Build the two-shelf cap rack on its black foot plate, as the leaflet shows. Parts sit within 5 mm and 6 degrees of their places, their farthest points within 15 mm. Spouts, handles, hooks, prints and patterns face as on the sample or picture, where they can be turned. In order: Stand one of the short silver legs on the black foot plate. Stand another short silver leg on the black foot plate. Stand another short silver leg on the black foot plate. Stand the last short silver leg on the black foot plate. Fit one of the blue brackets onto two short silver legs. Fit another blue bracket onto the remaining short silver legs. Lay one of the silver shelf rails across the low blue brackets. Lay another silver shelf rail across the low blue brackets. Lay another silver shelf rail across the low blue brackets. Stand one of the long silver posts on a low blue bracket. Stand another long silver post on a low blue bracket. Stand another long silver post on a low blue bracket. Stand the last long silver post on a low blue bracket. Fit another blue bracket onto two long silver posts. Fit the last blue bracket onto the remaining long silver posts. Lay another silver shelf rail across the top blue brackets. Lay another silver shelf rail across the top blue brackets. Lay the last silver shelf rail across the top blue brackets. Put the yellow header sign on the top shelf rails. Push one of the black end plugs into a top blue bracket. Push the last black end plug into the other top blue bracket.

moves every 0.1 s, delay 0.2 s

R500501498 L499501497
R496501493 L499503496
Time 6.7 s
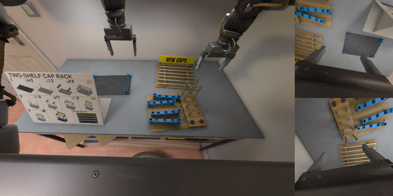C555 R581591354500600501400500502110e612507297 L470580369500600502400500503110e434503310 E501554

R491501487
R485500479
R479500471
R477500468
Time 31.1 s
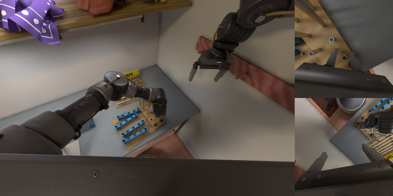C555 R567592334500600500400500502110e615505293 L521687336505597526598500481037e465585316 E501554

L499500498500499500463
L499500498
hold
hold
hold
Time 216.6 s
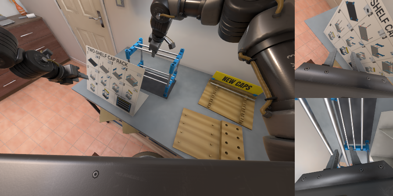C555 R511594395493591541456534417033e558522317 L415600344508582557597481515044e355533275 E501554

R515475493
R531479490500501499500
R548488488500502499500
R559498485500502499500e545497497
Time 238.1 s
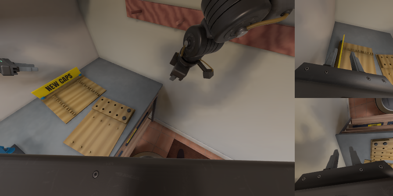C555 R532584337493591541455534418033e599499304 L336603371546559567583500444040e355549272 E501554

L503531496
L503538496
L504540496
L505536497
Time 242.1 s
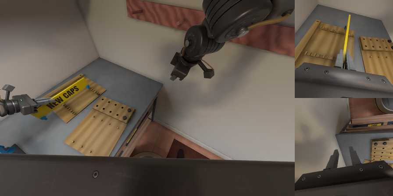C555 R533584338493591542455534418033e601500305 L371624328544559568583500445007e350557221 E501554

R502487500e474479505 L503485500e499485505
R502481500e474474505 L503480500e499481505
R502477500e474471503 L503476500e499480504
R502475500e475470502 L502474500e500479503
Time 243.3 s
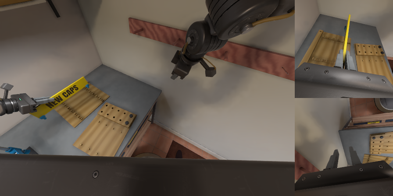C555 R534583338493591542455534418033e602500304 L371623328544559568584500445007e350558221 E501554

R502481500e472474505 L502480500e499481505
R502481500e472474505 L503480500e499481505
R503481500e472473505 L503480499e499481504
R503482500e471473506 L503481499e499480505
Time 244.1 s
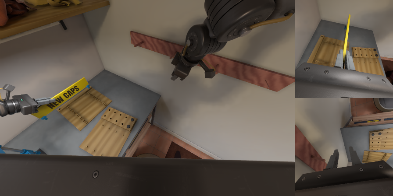C554 R534584338493591542455534418033e603500305 L371624328544559568583500445007e351558221 E501554

hold
L503498500
hold
hold
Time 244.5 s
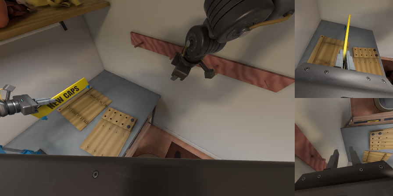C555 R534584338493591541455534418033e603500304 L371624328544559568583500445007e351557221 E501554

Le498494507
Le500489509
hold
Re471494505 Le499492509
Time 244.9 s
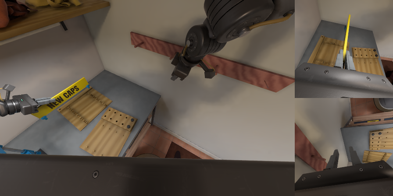C555 R534584338493591542455534418033e603500305 L371624328544559568584501445007e351556221 E501554

Le499489510
hold
Le500494511
hold
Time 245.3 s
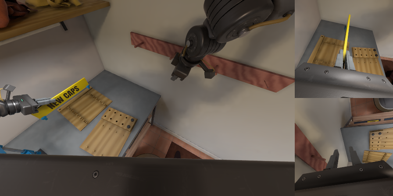C555 R534584338493591542455534418033e603500305 L371624328544559567584500445007e350551224 E501554

Le500494512
hold
Le499499508
hold
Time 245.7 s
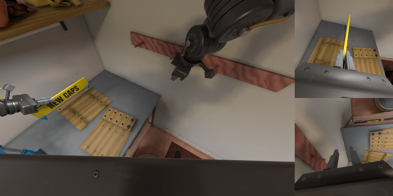C555 R534584338493591541455534418033e603499305 L371624328544559567583500445007e351547225 E501554

hold
hold
R502500500
L502499499
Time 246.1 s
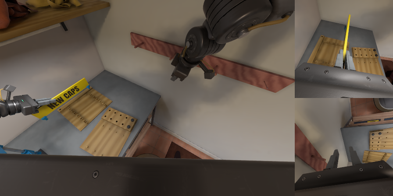C555 R534585338493591542455534418033e603500305 L371625328544559567583500445007e350547226 E501554

L501496490
L498491478
L494484463501498500500
L491480451
L489476445500498499500
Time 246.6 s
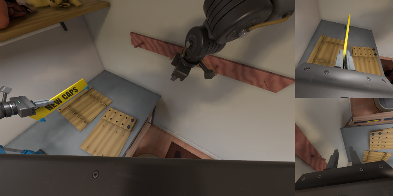C555 R534585338493591541455534417033e603500304 L371623323544559568583500445007e351544222 E501554

L486475443500498499500
L483476444500498499500
L481478445500498500500
L477485444500498500500
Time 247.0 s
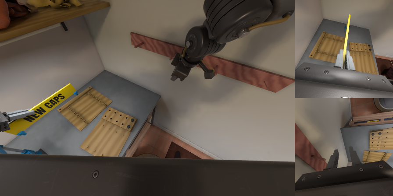C555 R534585338493591542455534418033e603500305 L366615304542559569585501448007e359529204 E501554

L473493442500498499500
L469497444500498499500
L465498446500498500500
L463499448
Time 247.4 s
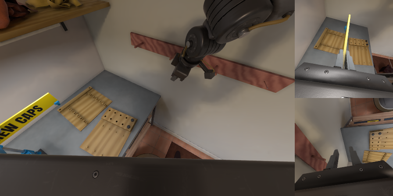C555 R534585338493591541455534418033e603500305 L355607277540558571587500450007e370519189 E501554

L460498450500499500500
L458498453
L457498455500499500500
L459499460
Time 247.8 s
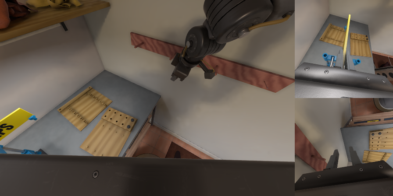C555 R534585338493591542455534418033e603500305 L338605254539558571588500452007e374520183 E501554

L462500465500498500500
L472500474
L483500484
L493501493
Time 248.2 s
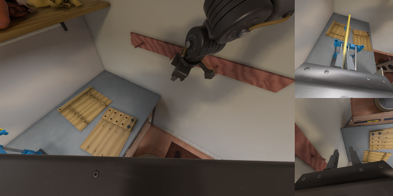C555 R534585338493591542455534418033e603500305 L320604236538558572588500453007e371529183 E501554

hold
hold
hold
E501500
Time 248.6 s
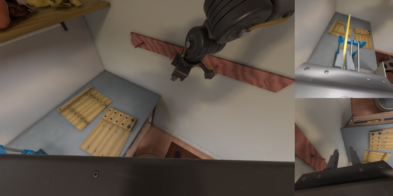C555 R534585338493591542455534418033e603500305 L314604232537558572589500454007e369533183 E501554

E514498
E539494
E572489
E604485
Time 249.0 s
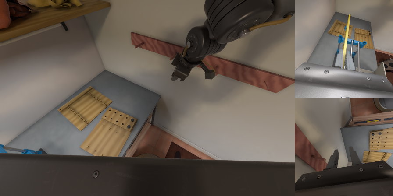C554 R536585337494591542454534418033e604500304 L314604234538559572588500453007e368533185 E502554

E628482
E642480
E643479
E632480
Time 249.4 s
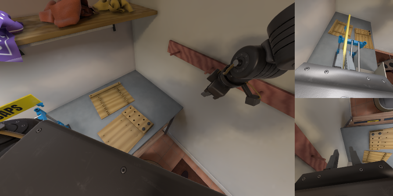C552 R567586321506591542431534436033e621501268 L324605290558559557570500428007e361533227 E520552

E610484
E578489
hold
hold
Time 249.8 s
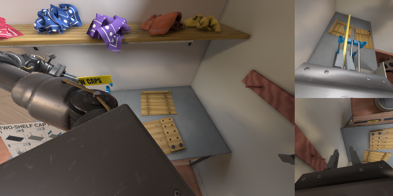C547 R610587261531591529406534492033e620503186 L399607386581559509511500401007e389535313 E558546

hold
hold
hold
hold
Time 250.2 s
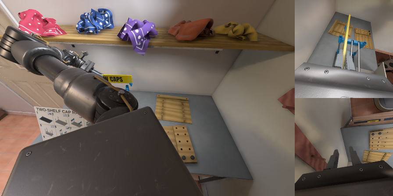C546 R613588244535591524406534506033e613503168 L423607399581559497496500400007e403536329 E566545

hold
L497502498499501499500
L491503502498502499500
L489506504497502498500
L491508503497502497500
L498513497
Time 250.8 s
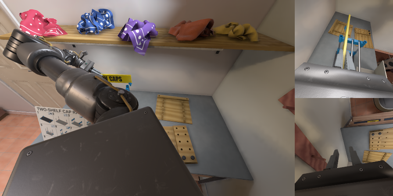C546 R613588244535591524406534506033e612503168 L421607401581559496495500400007e404539332 E566545

L507517491498503498500
L512518486
L515516484
hold
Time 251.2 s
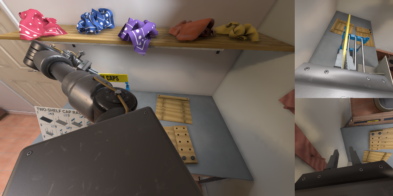C546 R613588244535591524406534506033e613503168 L414610405581558496495499400007e406548337 E566545

L515509484
hold
hold
L515512484
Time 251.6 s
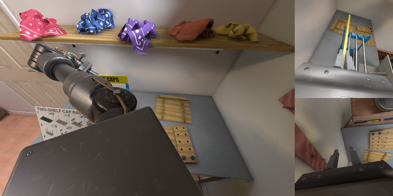C546 R613588244535591524406534506033e612503168 L414612406581559496495500400007e406550338 E566545

L515517484
L514518485
L514518487
L514512486
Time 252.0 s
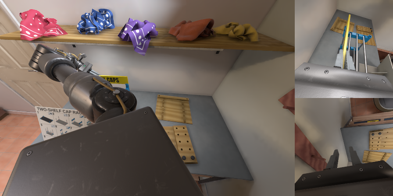C546 R613588244535591524406534506033e612503168 L414614406581558496495500400007e406551339 E566545

L514506485
L512505483
hold
L515505483497502498500
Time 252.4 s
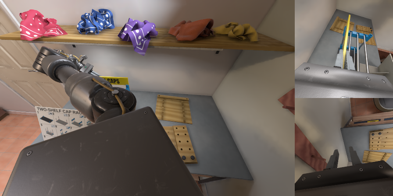C546 R613588244535591524406534506033e612503168 L414616406581558495494500400007e407553339 E566545

hold
hold
L515508483
L515509482497502497523
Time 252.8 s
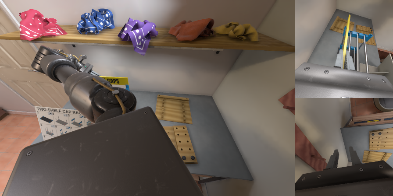C546 R613588244535591524406534506033e612503168 L414616406581558495495500400007e407552339 E566545

hold
hold
L516506484497502498500
L515504484
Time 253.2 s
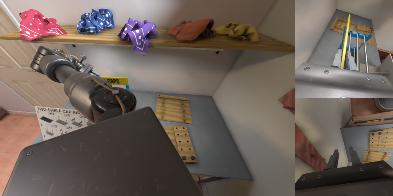C546 R613588244535591524406534506033e613503168 L414616405581558496495500400023e406552338 E566545

L514495484
L516485485
L525481487501501497500
L536481489504500498500
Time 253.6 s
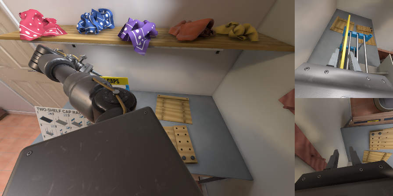C546 R613588244535591524406534506033e612503168 L414616405581559496495500400030e406550337 E566545

L548487492508499498500
L560496492510498498500
L566501493512498498500e500502500
L564501496512498498500e501508504
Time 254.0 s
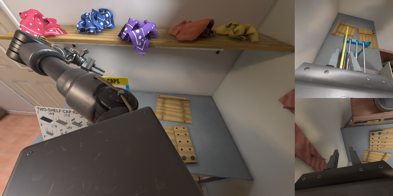C546 R613588244535591524406534506033e613503168 L423606405581559501497506400030e404537330 E566545

L563500496513498498500
L561499496513497498500
L563499496512497498500
L563499496512498498500
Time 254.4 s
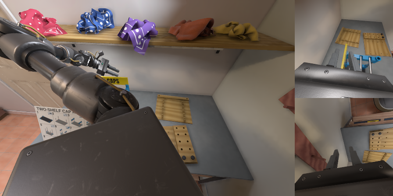C546 R613587244535591524406534506033e612503168 L453605404582555514500525403030e403529325 E566545

L564499496513498499500
L564498496513497499500
L563498496512497499500e511524530
L563498496512498499500
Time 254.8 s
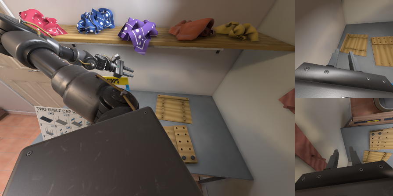C546 R613587244535591524406534506033e612503168 L480604403582550527504542409030e405528328 E566545

L563497495512498499500
L564496495512498499500
L563496496512497499500
L563496495513497499500
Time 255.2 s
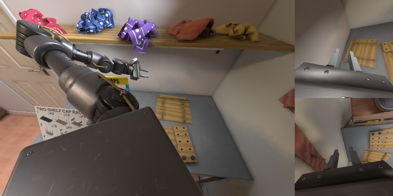C546 R613587244535591524406534506033e612503168 L506603402582544538507558419030e410534339 E566545

L563495495512497500500
L563495495512498500500
L558495495511498500500
L551495495510497500500
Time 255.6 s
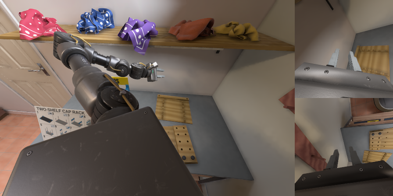C546 R613587244535591524406534506033e612503168 L533601400580535548510571431030e423545355 E566545

L539497496508498500500
L527498496505499500500
L514499497
L505499497501500499500
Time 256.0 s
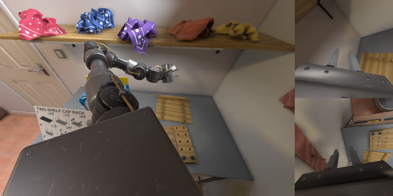C546 R613587244535591524406534506033e612503168 L555599399579528555512581443030e440556367 E566545

hold
hold
hold
hold
